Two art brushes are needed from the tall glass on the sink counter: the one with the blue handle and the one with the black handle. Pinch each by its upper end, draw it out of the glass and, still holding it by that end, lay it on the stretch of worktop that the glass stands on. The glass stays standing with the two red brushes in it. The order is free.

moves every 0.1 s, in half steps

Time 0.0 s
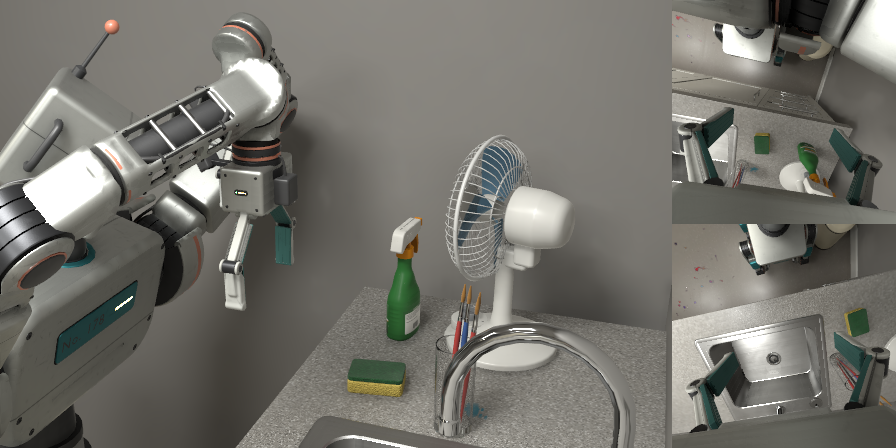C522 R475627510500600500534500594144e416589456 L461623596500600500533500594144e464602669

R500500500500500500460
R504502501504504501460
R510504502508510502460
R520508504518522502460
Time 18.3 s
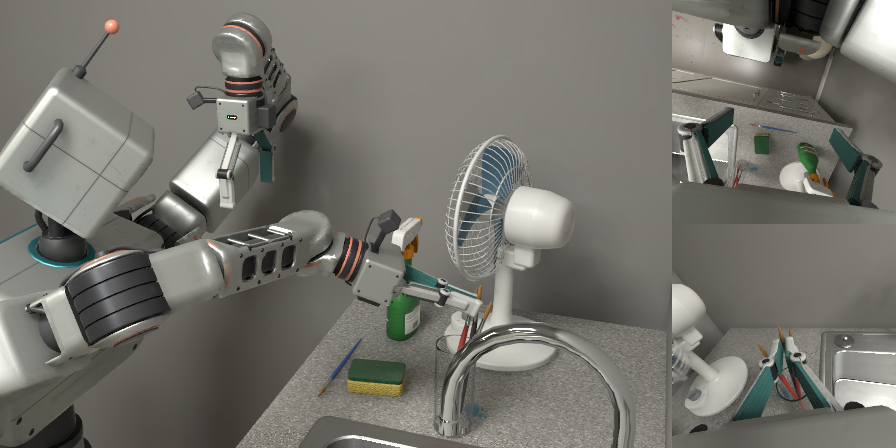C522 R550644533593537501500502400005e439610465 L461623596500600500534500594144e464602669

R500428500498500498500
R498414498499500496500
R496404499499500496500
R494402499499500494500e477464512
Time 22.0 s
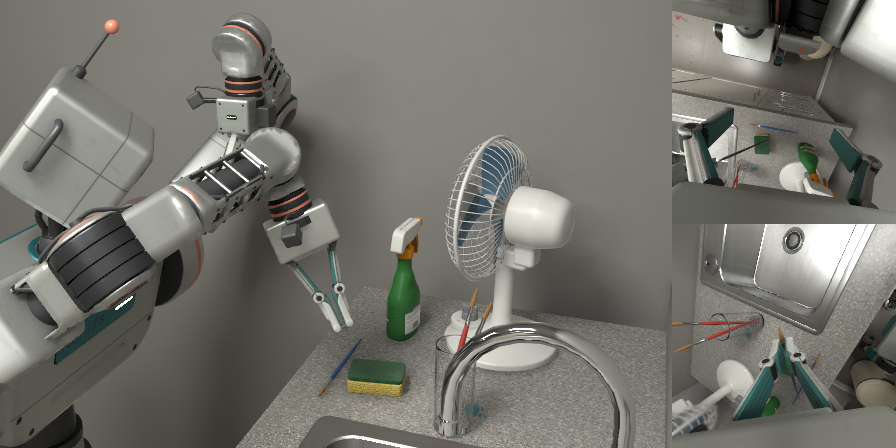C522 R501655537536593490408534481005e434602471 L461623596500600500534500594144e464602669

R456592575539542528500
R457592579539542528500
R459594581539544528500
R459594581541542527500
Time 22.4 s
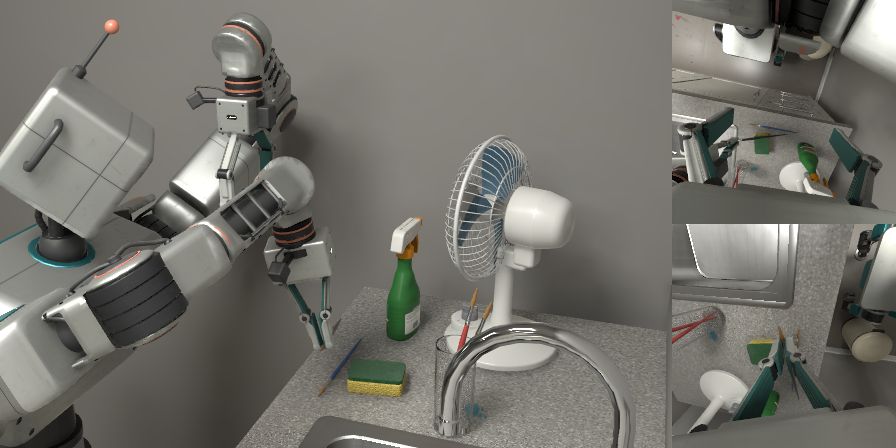C522 R493671550520598505403519512005e442614472 L461623596500600500534500594144e464602669

R462596578539542527500
R465596572538538524500
R475592554527528518500
R485586532516516511500
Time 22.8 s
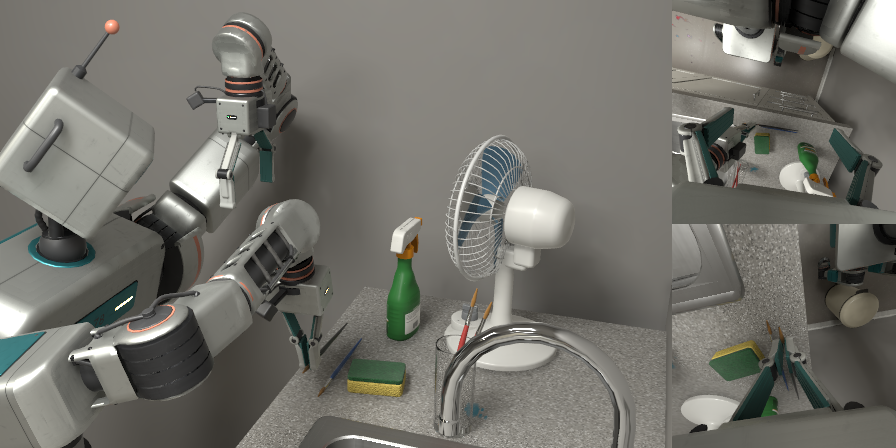C522 R488687562510597521406502534005e450631470 L461623596500600500534500594144e464602669

R493566513
R497548504
R498526500
R500512500500500500512
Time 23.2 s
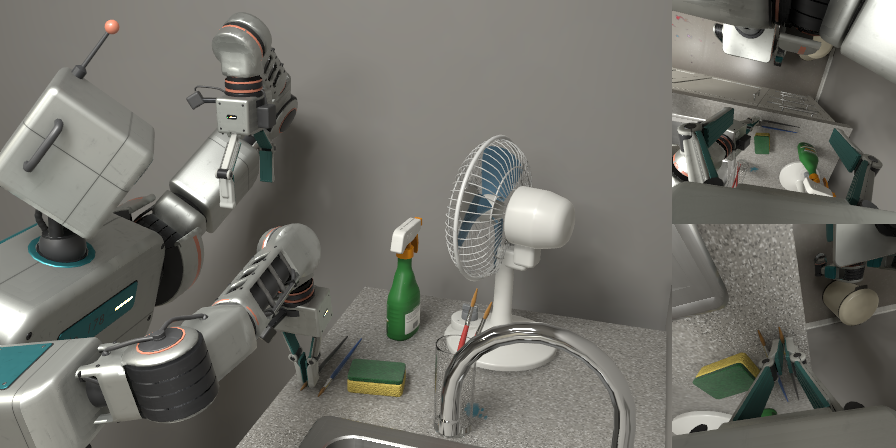C522 R487694563509597523406500535005e451638469 L461623596500600500534500594144e464602669

hold
hold
R500500500
hold
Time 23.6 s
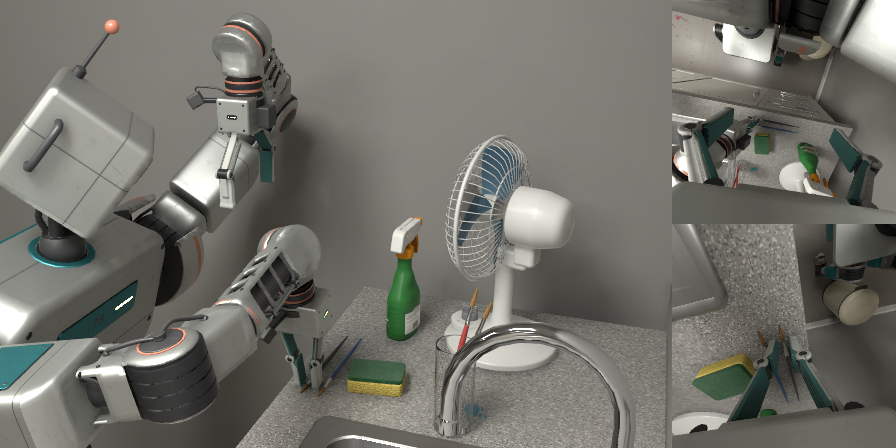C522 R487695563508597523406500535018e451638469 L461623596500600500534500594144e464602669

hold
hold
R500486500
R500470500
R498442498
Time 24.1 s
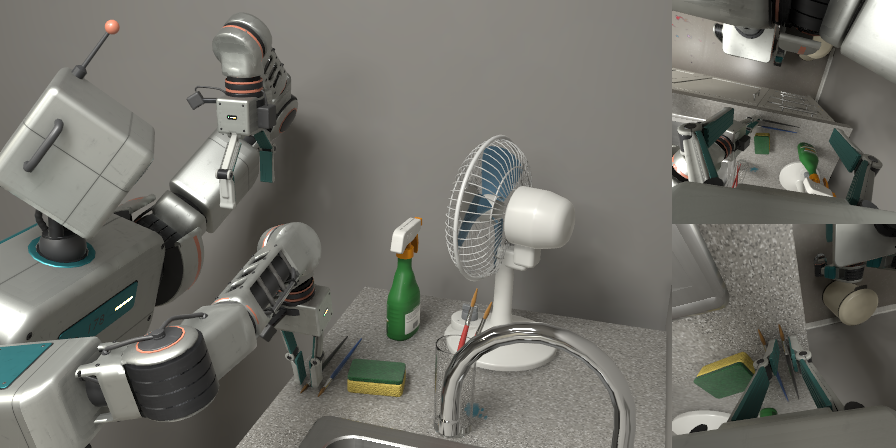C522 R487693563508597523406500535018e451637470 L461623596500600500534500594144e464602669

R496424491500500500540
R487408473500500500540
R477402454500500500540
R468402436500500500540
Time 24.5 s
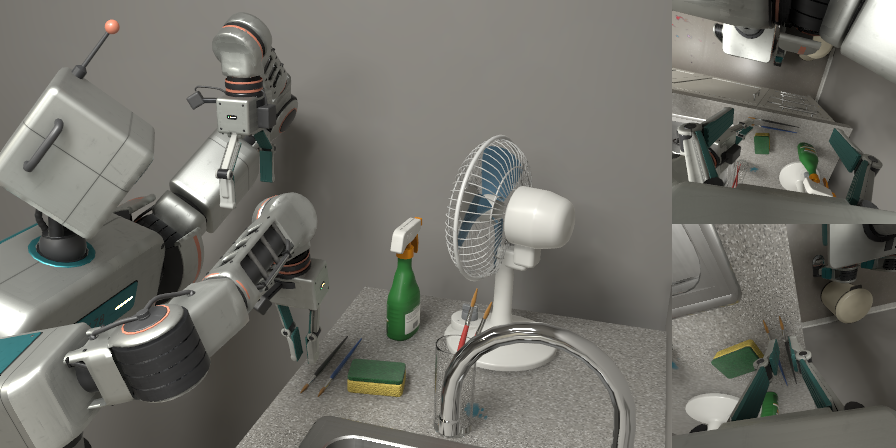C522 R486679559509597523406500535018e448629467 L461623596500600500534500594144e464602669

R464404429500500500540
R462406427500500500540
R462408427500500500540
R465416432500500502521
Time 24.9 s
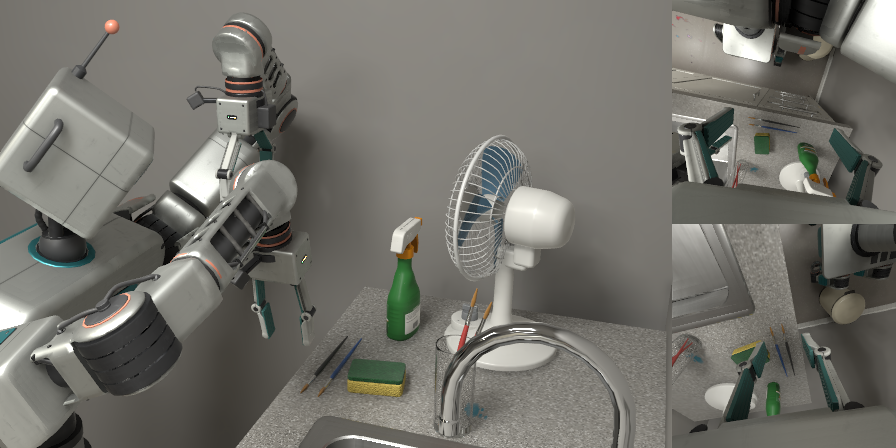C522 R479663547509597523406501535058e442620456 L461623596500600500534500594144e464602669

R470424439
R475440452
R481454465
R488474479
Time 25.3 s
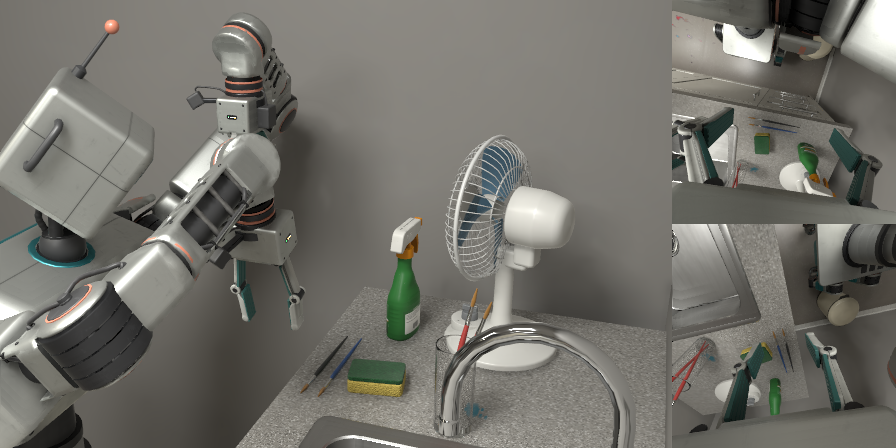C522 R475651538509597523406500535070e436614450 L461623596500600500534500594144e464602669

hold
hold
hold
hold
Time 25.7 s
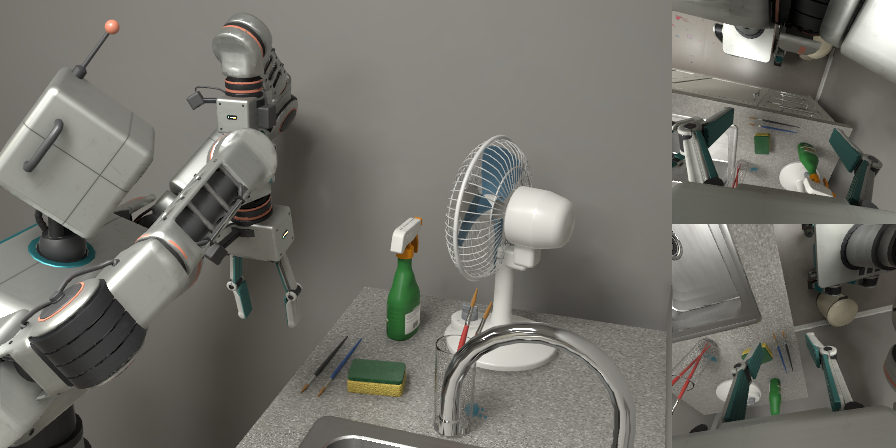C522 R474650537508597523406500535070e435613449 L461623596500600500534500594144e464602669

hold
hold
hold
hold
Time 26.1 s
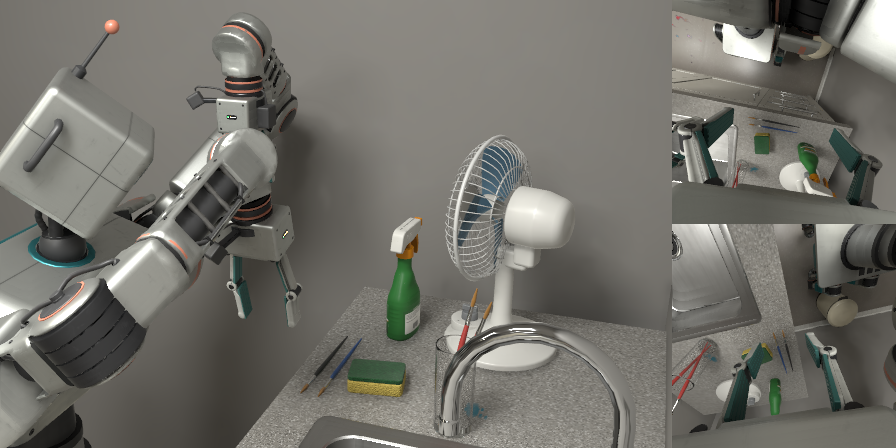C522 R474650537508597523406500535070e435613449 L461623596500600500534500594144e464602669

hold
hold
hold
hold
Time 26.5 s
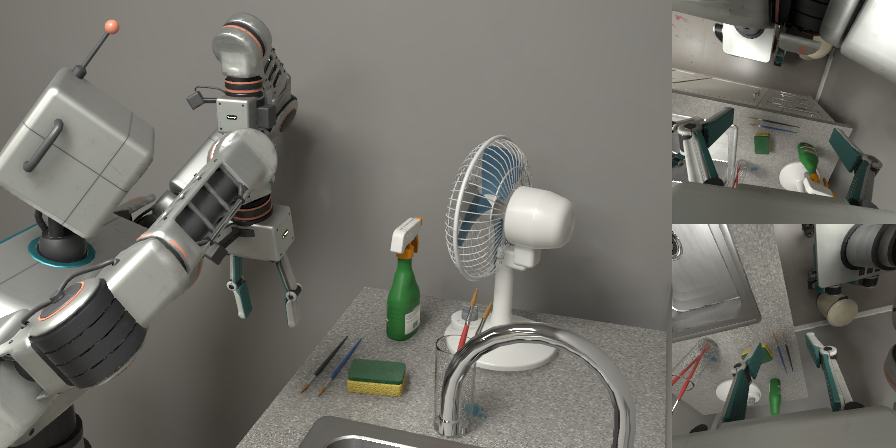C522 R474650537508597523406500535070e435613449 L461623596500600500534500594144e464602669

done
